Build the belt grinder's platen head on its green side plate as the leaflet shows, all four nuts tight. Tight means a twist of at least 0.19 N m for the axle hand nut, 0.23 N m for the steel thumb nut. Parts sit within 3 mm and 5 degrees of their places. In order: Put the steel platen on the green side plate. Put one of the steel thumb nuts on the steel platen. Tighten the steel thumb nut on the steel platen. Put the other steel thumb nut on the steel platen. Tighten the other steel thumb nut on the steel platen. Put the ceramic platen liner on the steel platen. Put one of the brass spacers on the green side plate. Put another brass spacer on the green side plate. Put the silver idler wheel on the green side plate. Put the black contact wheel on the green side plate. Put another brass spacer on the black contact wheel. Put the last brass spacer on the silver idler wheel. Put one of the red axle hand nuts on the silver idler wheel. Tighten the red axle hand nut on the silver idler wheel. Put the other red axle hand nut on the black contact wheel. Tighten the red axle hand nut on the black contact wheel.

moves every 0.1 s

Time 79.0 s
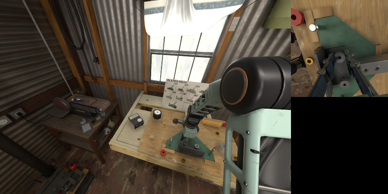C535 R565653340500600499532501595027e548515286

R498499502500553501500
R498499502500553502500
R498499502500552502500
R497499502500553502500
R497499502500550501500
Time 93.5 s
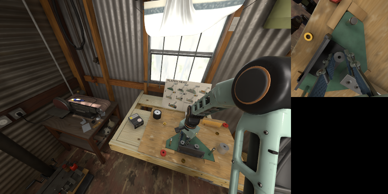C535 R565654340500600498456502590027e554515286

R497499502501556502500
R497499502501556502500
R497499502501554501500
R496499502501555501500
R496500502501552501500
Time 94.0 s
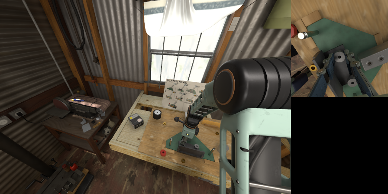C535 R565654339501600498556501583027e545515288

R496499503501532501500
hold
hold
hold
R497500503501517501500
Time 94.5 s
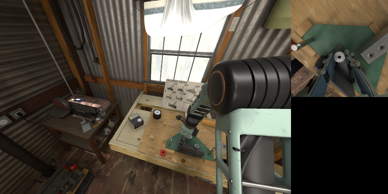C535 R565654340501600498572501569027e542516288

R496500503501531502500
R496500503501523502500
R496500503501509501500
hold
hold
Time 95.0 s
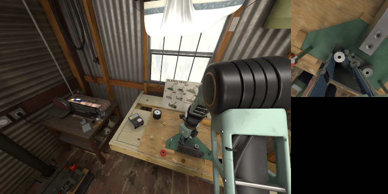C535 R565654340501600499588500547027e540516289

R497500503501501501510
hold
hold
R500500499
hold
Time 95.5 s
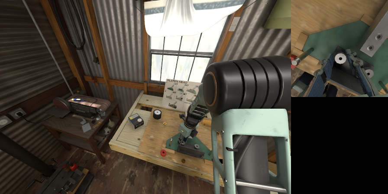C535 R565654340500600499589500547037e540516288

hold
hold
R500500500500478500500
R500500500500457499500e517498497
R501500500500450499500
R501500500500450499500
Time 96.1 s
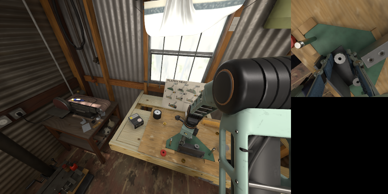C535 R565654340500600499554501584037e546515287

R500499500500449499500
R500499500500449499500
R500500500500450500500
R500500500500450500500
R501500500500450499500
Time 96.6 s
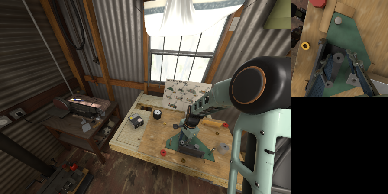C535 R565654340500600499461501592037e554515286

R500500500500450499500
R500501499500450500500
R501500499500450500500
R501500500500450499500
R500500500500449499500
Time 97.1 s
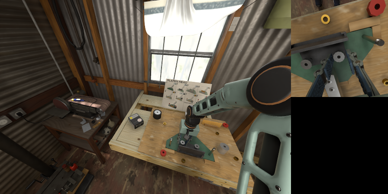C535 R565654340500600499402500520037e562515284

R500500500500450499500
R500500500500450499500
R500501500500450500500
R500501500500451500500
R501500499500451499500
